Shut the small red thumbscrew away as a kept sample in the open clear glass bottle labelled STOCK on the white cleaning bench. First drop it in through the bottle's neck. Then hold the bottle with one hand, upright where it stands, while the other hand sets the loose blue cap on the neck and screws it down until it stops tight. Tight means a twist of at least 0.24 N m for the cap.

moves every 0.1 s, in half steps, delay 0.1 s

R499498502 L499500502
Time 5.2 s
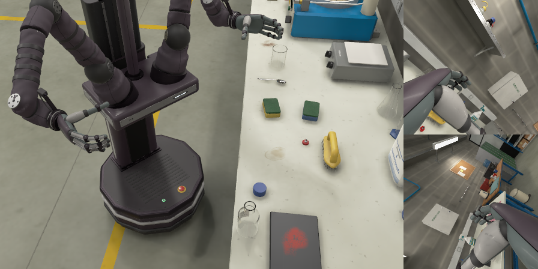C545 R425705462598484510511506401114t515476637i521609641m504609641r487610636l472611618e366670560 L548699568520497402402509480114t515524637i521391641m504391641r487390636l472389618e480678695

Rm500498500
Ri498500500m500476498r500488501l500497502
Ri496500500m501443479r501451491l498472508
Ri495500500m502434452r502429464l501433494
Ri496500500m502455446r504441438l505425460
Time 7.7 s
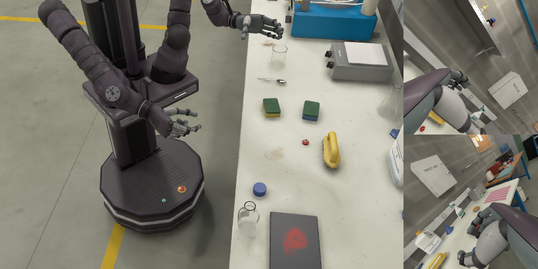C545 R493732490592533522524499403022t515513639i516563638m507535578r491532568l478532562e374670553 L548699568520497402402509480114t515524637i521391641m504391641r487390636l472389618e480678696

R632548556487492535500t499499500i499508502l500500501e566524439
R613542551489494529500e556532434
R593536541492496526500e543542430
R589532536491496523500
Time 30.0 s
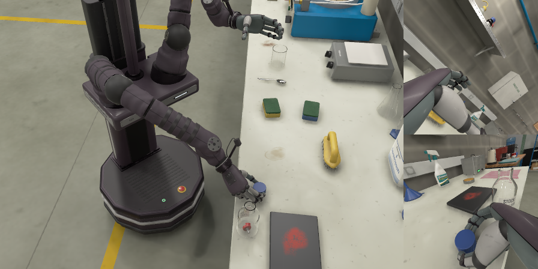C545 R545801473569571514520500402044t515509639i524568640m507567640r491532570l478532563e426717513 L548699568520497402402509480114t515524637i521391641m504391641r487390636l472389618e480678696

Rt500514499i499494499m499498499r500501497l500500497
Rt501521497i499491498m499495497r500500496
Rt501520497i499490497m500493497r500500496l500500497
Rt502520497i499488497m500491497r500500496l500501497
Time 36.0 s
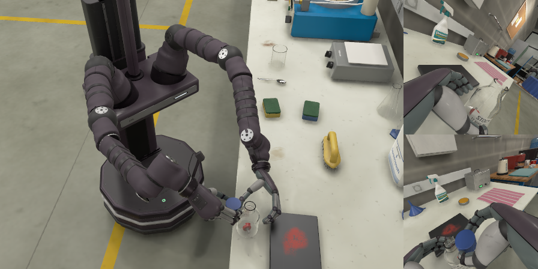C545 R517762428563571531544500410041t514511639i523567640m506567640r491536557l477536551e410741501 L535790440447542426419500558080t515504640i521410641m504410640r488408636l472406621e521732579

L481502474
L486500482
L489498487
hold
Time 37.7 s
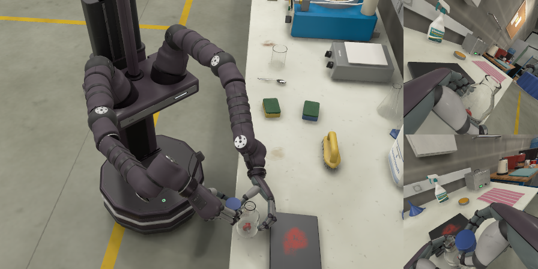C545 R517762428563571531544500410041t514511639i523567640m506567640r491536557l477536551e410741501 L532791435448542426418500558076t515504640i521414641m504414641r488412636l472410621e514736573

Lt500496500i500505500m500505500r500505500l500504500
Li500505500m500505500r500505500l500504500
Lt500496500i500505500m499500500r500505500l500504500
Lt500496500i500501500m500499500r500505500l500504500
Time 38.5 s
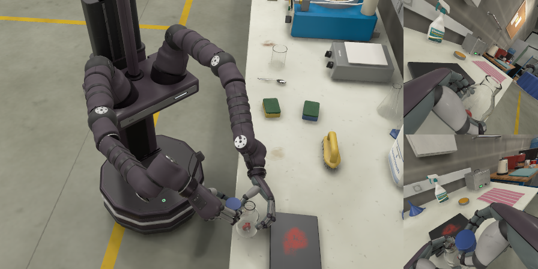C545 R517762428563571531544500410041t514511639i523567640m506567640r491536557l477536551e410741501 L532791435448543426418500558064t515499640i521421640m504420640r488421636l472422621e514736573

Lt501469497i499517497m500510499r500504499l500503500
Li499518497
Lm500510498
Lt501470496
hold
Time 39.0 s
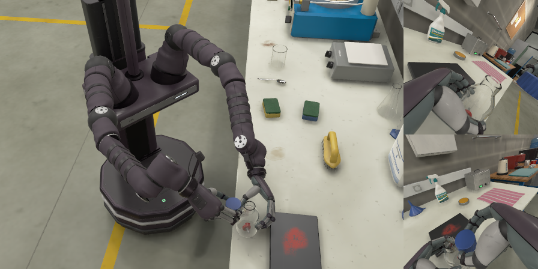C545 R517762428563571531544500410041t514511639i523567640m506567640r491536557l477536551e410741501 L532791435448543426418500558062t515498640i521422641m504421641r487421636l472425621e514736573

hold
R506496509
R514496512
R526498516501500498500
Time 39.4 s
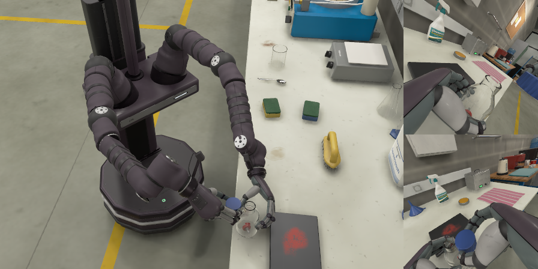C545 R518762428563571531544500410041t514511639i523567640m506567640r491536557l477536551e410741501 L532791435448542426418500558062t516497640i521421641m504421641r487421636l472425621e514736573

R533500519
R541502522503500500500
R544502524
R544504524
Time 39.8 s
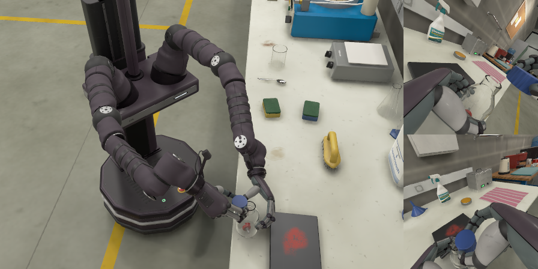C545 R523762431564570532544501410041t514511639i523567640m506567640r491536557l477536551e414741502 L532791435448542426418500558062t516497640i521421641m504421641r487421636l472425621e514736573

R538508522
R529510518
R521512515
R513512509
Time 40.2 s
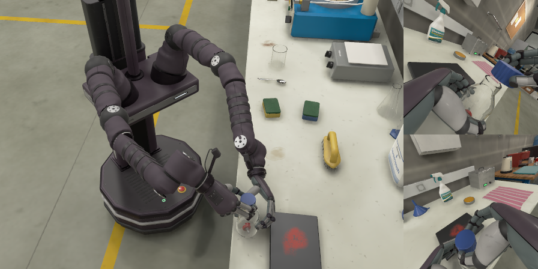C545 R530764434563570532544501410041t514511639i523567640m506567640r491536557l477536551e419742504 L532791435448542426418500558062t516497640i521421641m504421641r487421636l472425621e514736573

R507510507501500498500 Lt499470496
hold
R499502504
hold
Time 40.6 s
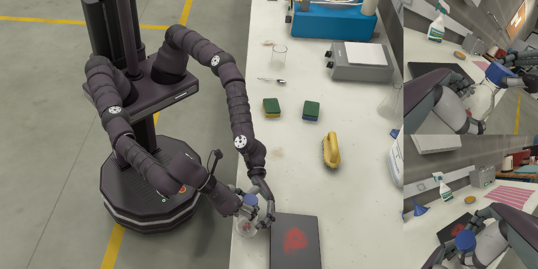C545 R531766434564570532544501410041t514511639i523567640m506567640r491536557l477536551e420743504 L532791435448542426418500558062t515497640i521421641m504421641r487421636l472425621e514736573

hold
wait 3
R498500503
R498504503
R498506503
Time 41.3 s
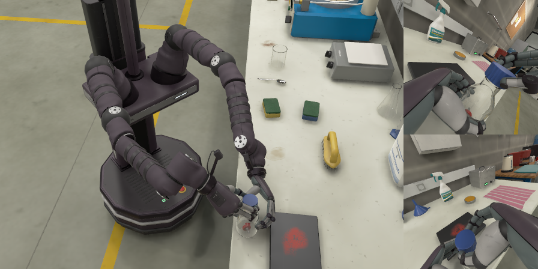C545 R531766434564570532544501410041t514511639i523567640m506567640r491536557l477536551e420743504 L532791435448542426418500558062t515497640i521421641m504421641r487421636l472425621e514736573

R499508504
R499508504
R499510504
R499512504
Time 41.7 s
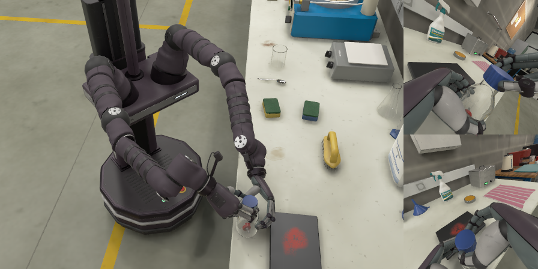C545 R531768434564570532544501410041t514511639i523567640m506567640r491536557l477536551e420744504 L532791435448542426418500558062t515497640i521421641m504421641r487421636l472425621e514736573

R499512504
R499512504
R498510503
R498510503
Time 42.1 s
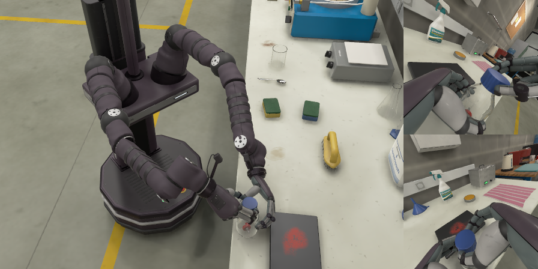C545 R531770434564570532544501410041t514511639i523567640m506567640r491536557l477536551e419745504 L532791435448542426418500558062t515497640i521421641m504421641r487421636l472425621e514736573

R499510504
R499510504
R499510504
R498512503t502516498i499490497m500494499
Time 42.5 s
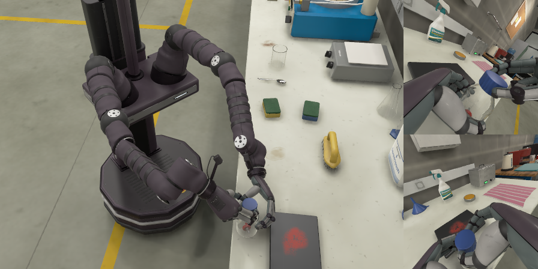C545 R531771434564569532544501410041t515511639i523566640m506567640r491536557l477536551e419746503 L532791435448542426418500558062t515497640i521421641m504420641r487421636l472425621e514736573

R499498504t502518498i499489497
Rt501519498m499493499
Rm499493498
R499498504
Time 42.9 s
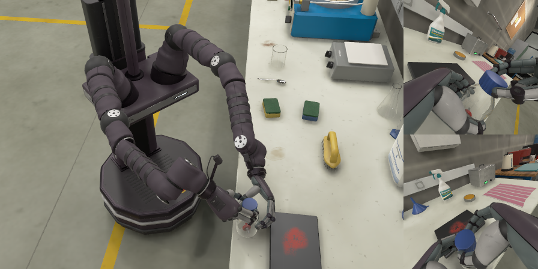C545 R531771434564570532544501410040t515511640i524566640m506566641r491536557l477536551e419746503 L532791435448542426418500558062t515497640i521421641m504420641r487421636l472425621e514736573

hold
hold
R497498508500518503500t502515498i499490497m500495498
R496498509500538503500t501514498i499491497 Lm501511497r501504500
R495498514499554502500t502515498
